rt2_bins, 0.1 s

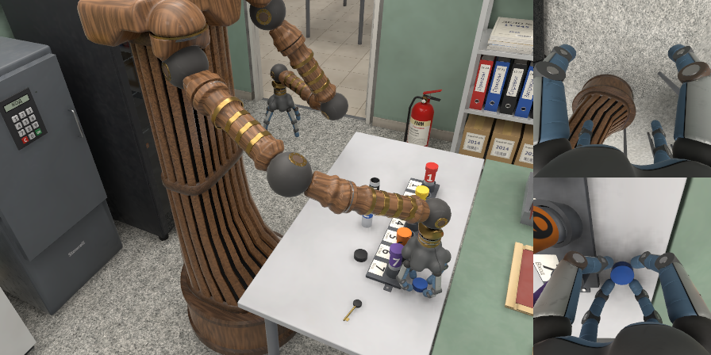R 800 -196 818, 1 0 -100, 73 -68 0, 49, tips 0 -35 179, 34 0 179, 0 34 179, -34 -1 179. L -49 550 750, 0 0 -100, 38 93 0, 195, tips 0 110 179, 110 0 179, 0 -110 179, -110 0 179. Base. Camera 880 -1167 1937, -41 68 -61, 88 47 -6

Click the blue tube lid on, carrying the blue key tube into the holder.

0 128 128 128 128 128 128 200 128 131 128 126 128 128 128 126 128 132 128 128 128 128 128 128 128 128 0 128 128 128 128 128 128 128 128 128 128 128 128 128 128 128
